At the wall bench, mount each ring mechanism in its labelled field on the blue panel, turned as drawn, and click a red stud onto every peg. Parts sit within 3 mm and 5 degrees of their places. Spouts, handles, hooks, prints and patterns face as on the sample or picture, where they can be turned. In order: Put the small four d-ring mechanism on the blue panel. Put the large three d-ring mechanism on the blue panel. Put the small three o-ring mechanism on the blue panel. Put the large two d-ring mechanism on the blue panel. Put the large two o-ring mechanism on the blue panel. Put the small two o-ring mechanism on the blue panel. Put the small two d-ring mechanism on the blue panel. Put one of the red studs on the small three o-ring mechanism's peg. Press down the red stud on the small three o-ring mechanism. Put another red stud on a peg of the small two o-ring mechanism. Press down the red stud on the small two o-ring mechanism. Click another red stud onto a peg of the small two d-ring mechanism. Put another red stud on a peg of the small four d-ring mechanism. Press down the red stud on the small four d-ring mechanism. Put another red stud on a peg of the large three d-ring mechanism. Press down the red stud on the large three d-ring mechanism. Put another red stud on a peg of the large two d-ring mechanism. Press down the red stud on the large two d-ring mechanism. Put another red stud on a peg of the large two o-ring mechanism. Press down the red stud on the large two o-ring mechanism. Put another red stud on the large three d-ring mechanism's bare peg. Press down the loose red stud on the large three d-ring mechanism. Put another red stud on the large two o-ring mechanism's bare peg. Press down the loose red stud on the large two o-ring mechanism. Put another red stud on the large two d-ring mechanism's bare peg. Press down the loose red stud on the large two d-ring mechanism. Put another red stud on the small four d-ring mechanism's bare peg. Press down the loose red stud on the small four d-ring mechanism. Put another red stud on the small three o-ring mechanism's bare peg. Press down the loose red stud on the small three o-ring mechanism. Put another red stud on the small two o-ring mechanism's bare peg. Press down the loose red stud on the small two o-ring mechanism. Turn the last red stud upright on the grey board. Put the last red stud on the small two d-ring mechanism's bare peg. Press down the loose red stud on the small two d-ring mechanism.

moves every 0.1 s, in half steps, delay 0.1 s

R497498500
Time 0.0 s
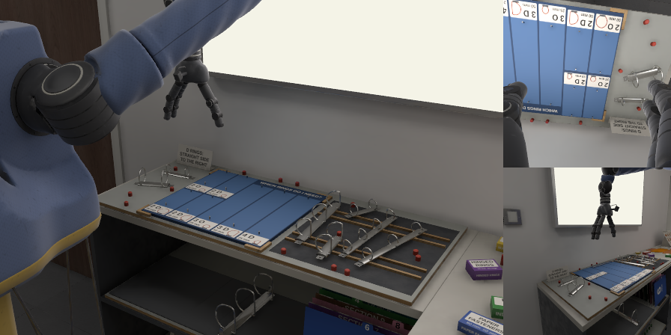C522 R456633692500600500415500552152t500408677i515590678m485590678e515514606

B504497498
B513491493
B524484488
B530479484
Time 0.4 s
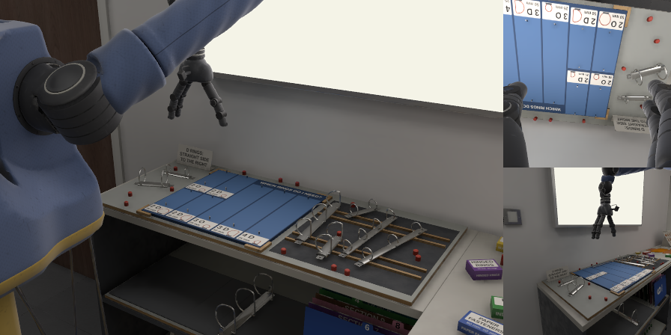C522 R461633692500600500415500553152t500408677i515590678m485590678e518514606

B531478483
R495496496 B526482486
B515489492
hold
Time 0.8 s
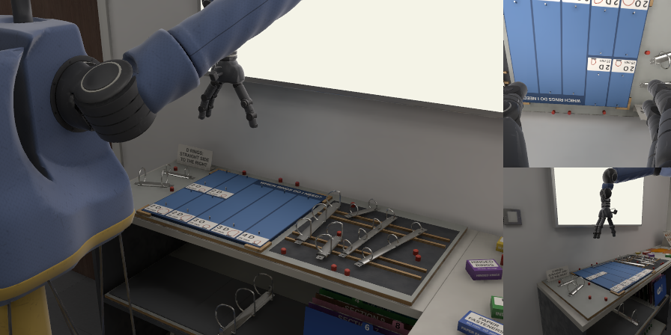C522 R483634694499600500418499557152t500408677i515590678m485590678e535514604

hold
hold
hold
hold
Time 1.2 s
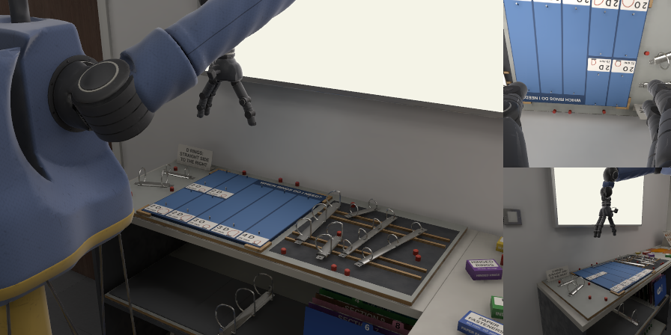C522 R481632693500600500418500557152t500408677i515590678m485590678e536514604

hold
hold
hold
hold
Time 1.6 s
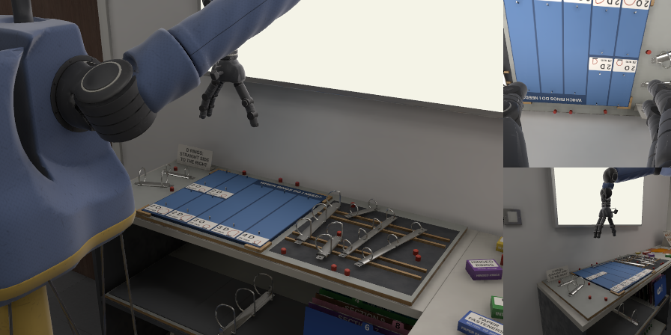C522 R482633693500600500418500557152t500408677i515590678m485590678e536514604

hold
hold
hold
hold
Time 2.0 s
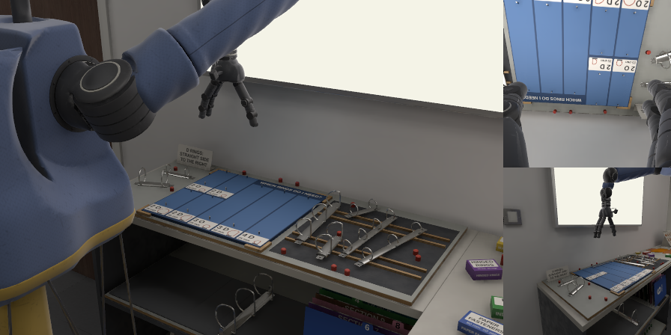C522 R482633693500600500418500557152t500408677i515590678m485590678e536514604

hold
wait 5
R505502494t500508500i500492500m500492500
R514506486t500512500i500488500m500488500
R523510480t500511500i500489500m500489500
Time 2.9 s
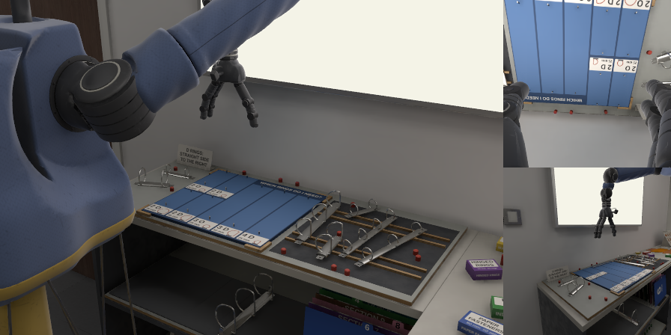C522 R483634692500600500418500557149t500413677i515585679m485585679e537514603

R529512477500502500500t500509499i500490499m500490499
R535516472t500506499i500489499m500489499
R541520469t500506500i500489500m500489500e527516463
R546520465500502500500t500506500i500488500m500488500e527514460
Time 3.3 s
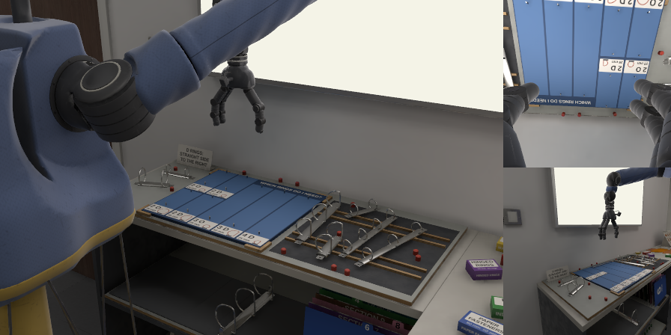C522 R491637687500600500418500558122t500425676i515570678m485570678e541517597

R546520465t500507500i500488500m500488500
R546522465t500508500i500488500m500488500
R544522464t500509500i500488500m500488500
R544520464500502497500t500509500i500488498m500488498
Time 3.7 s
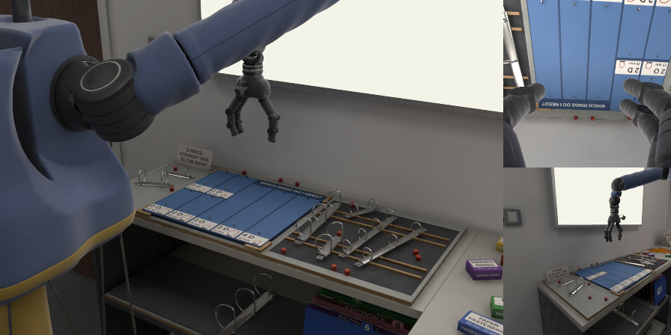C522 R502643679499600500419499558099t500434677i515555678m485555678e548521588

R546522465t500509500i500488492m500488492e523518459
R546522465500502500500t500509500i500488487m500488487e522518456
R546520465500502500500t500509500i500488485m500488485e522520456
R546520465t500510497i500489490m500489490e522522456
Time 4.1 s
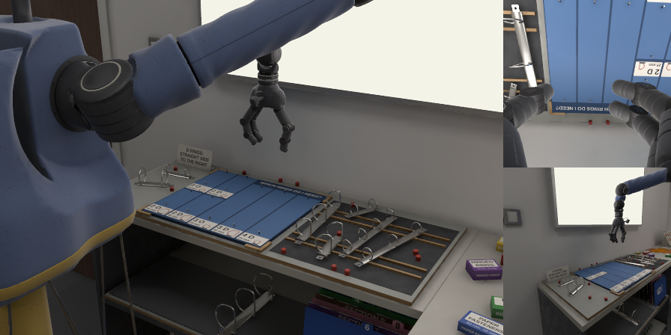C522 R513648672500600500420499560070t500445677i515538667m485538667e553524579

R546522465t500512490i500490495m500490495e520522457
R546522465498502499500t500512486i500498499m500498499e520520457
R546520465t500512486i500496500m500496500
R546520465501502498500t500510491
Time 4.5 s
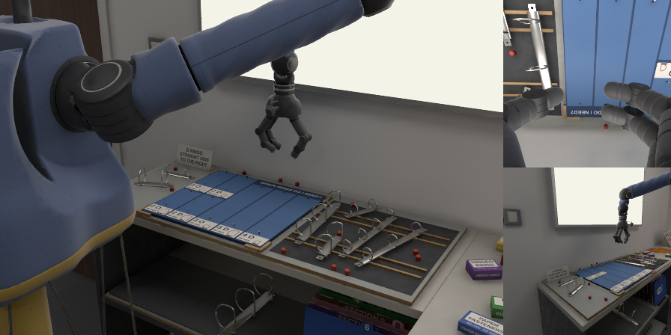C522 R523653664500600500420500560045t500461665i515529660m485529660e557528569

R546520465501502498500t500508496
R547520464t500506499e514520457
R547520464498502499500t500499502i500495498m500495498e513518459
R544520464t500502500i500500499m500500499e513520459
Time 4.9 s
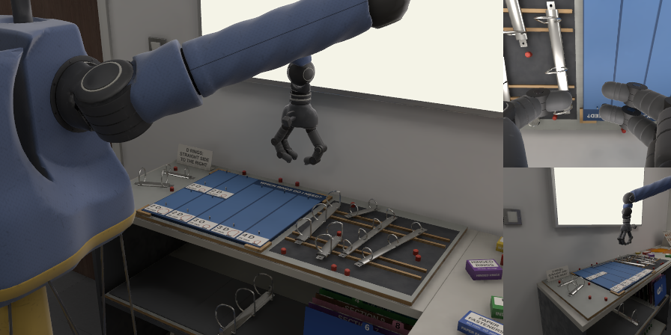C522 R535658656500600501421500561032t500471659i515526660m485526660e560533559

R544522464i500501500m500501500e513524459
R546522465500502500500e511524460
R548520466e510522459
R546520465
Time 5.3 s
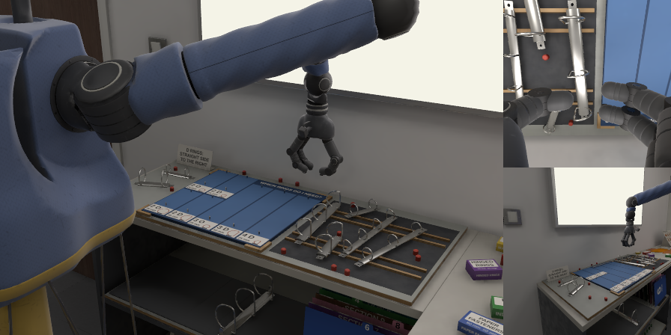C522 R545664649499600500422499562031t500472658i515526660m485526660e563537550

R546520465500502497500
R546520465e514544457
R546520465e515552453
R547522464500502500500e510538456
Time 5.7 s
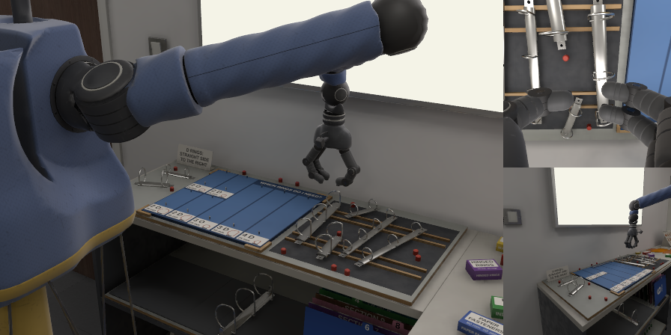C522 R556669641500600500423500563031t500472658i515526660m485526660e565543541

R546520465
R545520467
R544522464500502497500
R542522467
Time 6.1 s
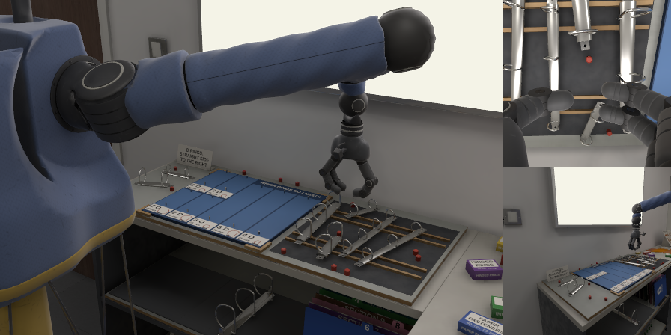C522 R567674633500600500423499564031t500472658i515526660m485526660e566550532

R539520470
R533518475
R528518479500502500500e504534483
R521516484e504534483
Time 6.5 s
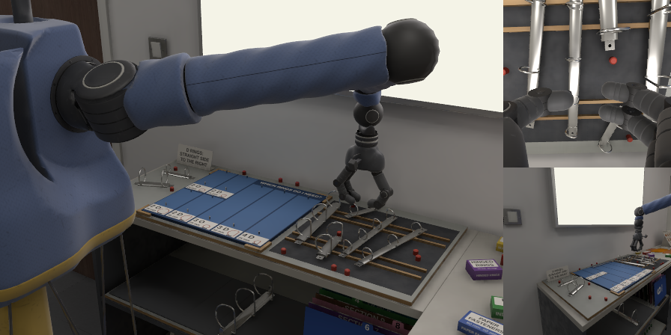C522 R576679627500600500424500565031t500472658i515526660m485526660e567554526

R517516485
R508512491
R502510494
hold
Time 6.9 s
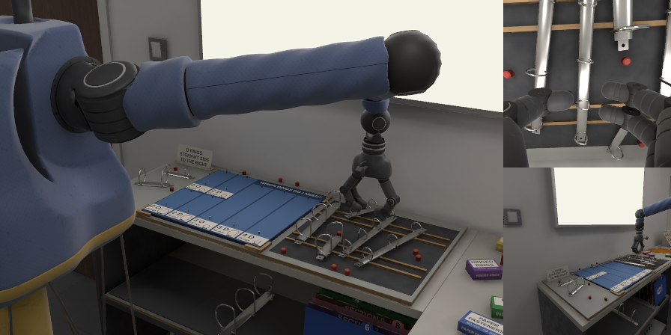C522 R579683625500600500424500565031t500472658i515526660m485526660e567559524

hold
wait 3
R496494499
hold
R497494500
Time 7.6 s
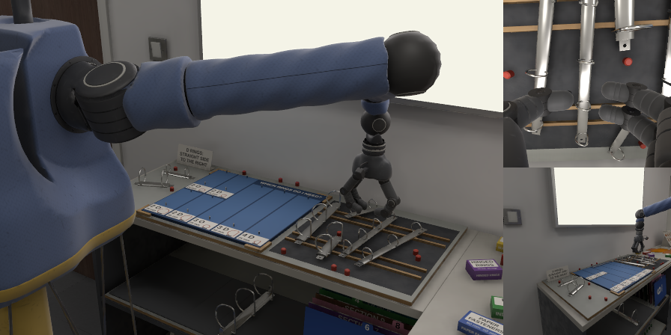C522 R579684624500600500424500565031t500472658i515526660m485526660e567559523

hold
hold
R497512500
R502530501
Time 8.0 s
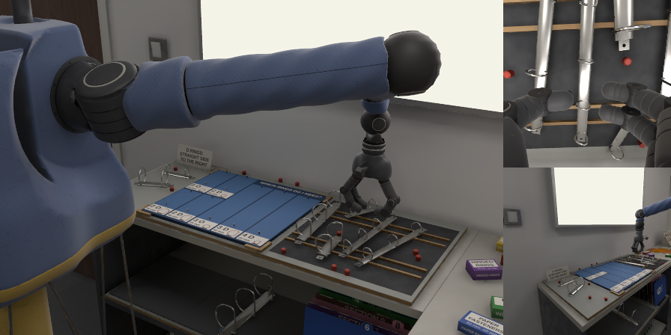C522 R579684625500600500424500565031t500472658i515526660m485526660e567559524

R503546503
R503556503e507542511
R503552503501500498500e506544505
R502544501e504528508
